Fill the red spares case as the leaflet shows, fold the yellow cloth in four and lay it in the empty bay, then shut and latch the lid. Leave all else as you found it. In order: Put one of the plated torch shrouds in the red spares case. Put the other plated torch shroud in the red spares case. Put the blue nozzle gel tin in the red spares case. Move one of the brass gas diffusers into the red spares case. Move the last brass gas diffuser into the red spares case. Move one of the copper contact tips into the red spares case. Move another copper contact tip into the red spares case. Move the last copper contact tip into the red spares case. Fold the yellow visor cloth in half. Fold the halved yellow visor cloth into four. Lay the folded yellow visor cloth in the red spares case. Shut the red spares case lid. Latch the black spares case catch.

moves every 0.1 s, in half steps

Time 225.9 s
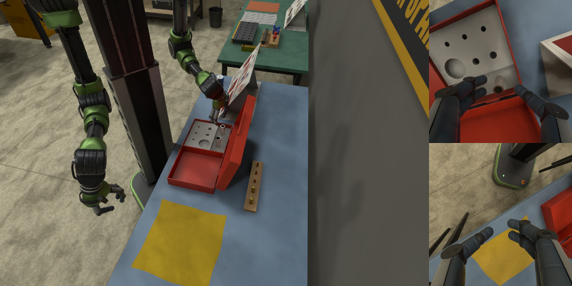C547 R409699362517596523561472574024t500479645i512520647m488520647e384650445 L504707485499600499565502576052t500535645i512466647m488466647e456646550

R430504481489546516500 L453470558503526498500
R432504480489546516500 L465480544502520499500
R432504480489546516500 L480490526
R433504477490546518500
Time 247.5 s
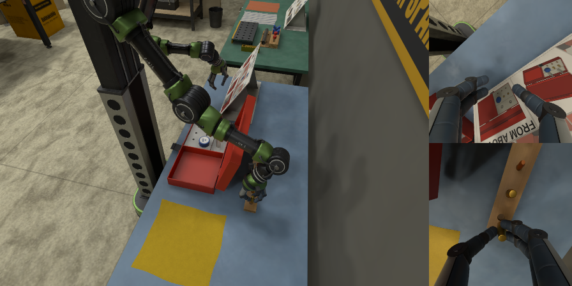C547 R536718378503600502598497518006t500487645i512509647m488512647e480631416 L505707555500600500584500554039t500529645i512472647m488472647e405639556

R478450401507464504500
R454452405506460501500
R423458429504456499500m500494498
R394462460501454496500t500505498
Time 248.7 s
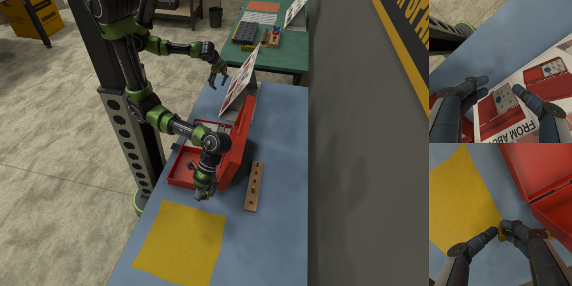C547 R490702376502600502558497581005t500487645i512508646m488511647e430651441 L505707555500600500584500554039t500529645i512472647m488472647e405639556

R466494634500450502500
R490498635502450502500
R505500634502450502500
R516504632502450500500 L500500500
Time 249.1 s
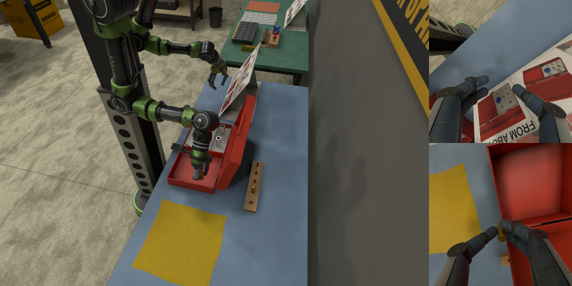C547 R486702399500600502533498595005t500487645i512508646m488511647e413650449 L505707555500600500584500554039t500529645i512472647m488472647e405639556

R522506631502450500500
R524506632504452499500
R524508632504452501500
R524508632504452499500
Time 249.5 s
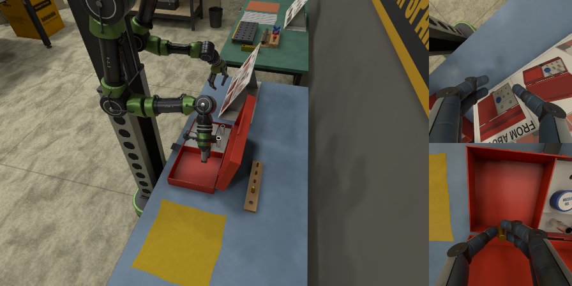C547 R490703420499600502504498600005t500487645i512508646m488511647e405649445 L505707555500600500584500554039t500529645i512472647m488472647e405639556

R524508632504450499500
R524508632504450499500
R520508631504450499500
R516510632504450499500
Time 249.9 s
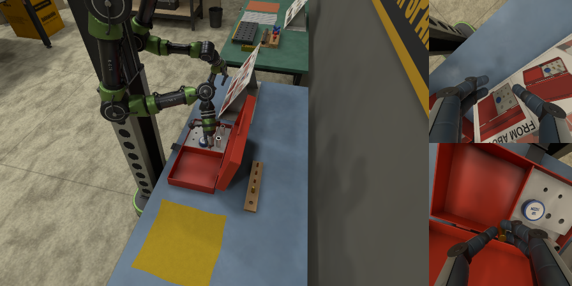C547 R494704442499600502475498597005t500487645i512508646m488511647e406649437 L505707555500600500584500554039t500529645i512472647m488472647e405639556

R507512632504450499500
R499518633504452499500
R487530622504454499500
R478542606504456501500
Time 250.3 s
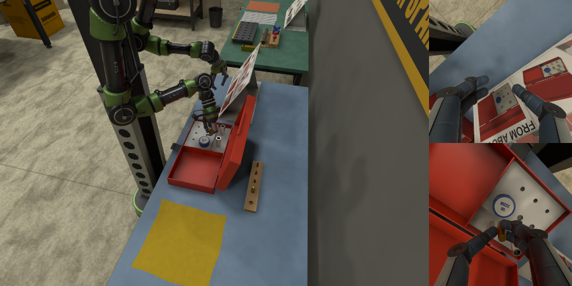C547 R494707464499600503449497586005t500487645i512508646m488511647e412649433 L505707555500600500584500554039t500529645i512472647m488472647e405639556

R478546577504464503500
R481540551502474502500
R488528528502486500500
R493514513502494500500
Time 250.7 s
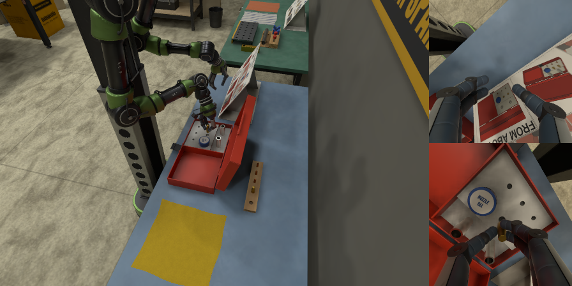C547 R491713474497600503435496576005t500487645i512508646m488511647e414650432 L505707555500600500584500554039t500529645i512472647m488472647e405639556

Rt500504498i500499499m500495498
hold
Ri500499500
Rt500504499i500498500
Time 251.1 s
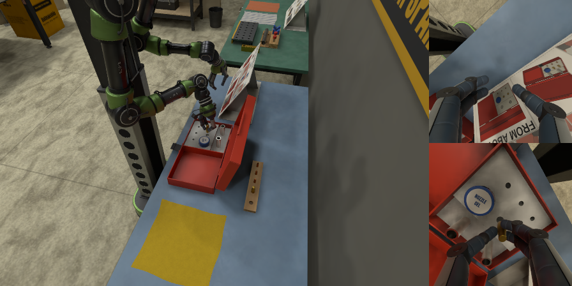C547 R490714475497600504434495575006t500487645i512509646m488512647e414650432 L505707555500600500584500554039t500529645i512472647m488472647e405639556

hold
hold
R500500498
hold
hold
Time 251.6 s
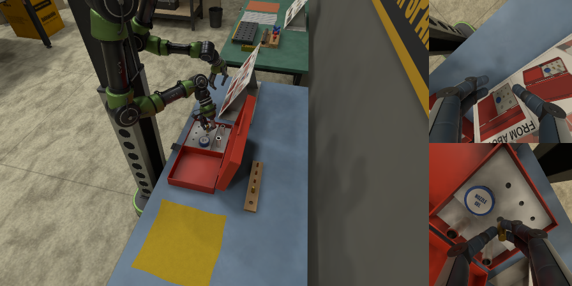C547 R490714475497600504434495575006t500487645i512508647m488512647e414650432 L505707555500600500584500554039t500529645i512472647m488472647e405639556

hold
R498512500
R496524497
R496530497
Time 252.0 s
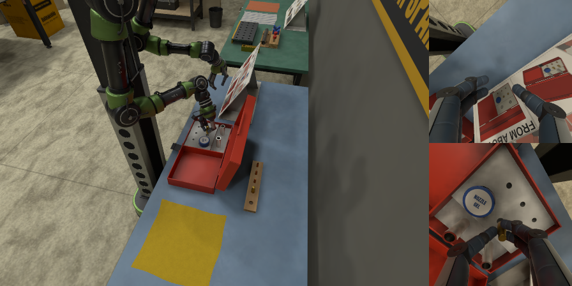C547 R490717474497600504434495575006t500487645i512508647m488512647e414650432 L505707555500600500584500554039t500529645i512472647m488472647e405639556

R496526497
R498522500
R498518500
hold
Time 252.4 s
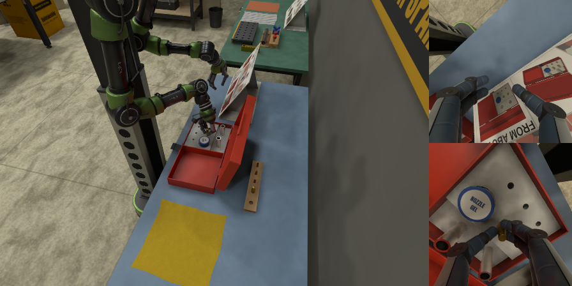C547 R490721474497600504434495575006t500487645i512508647m488512647e414650432 L505707555500600500584500554039t500529645i512472647m488472647e405639556

hold
R500500500
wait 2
R500508500
R500514500m500496498
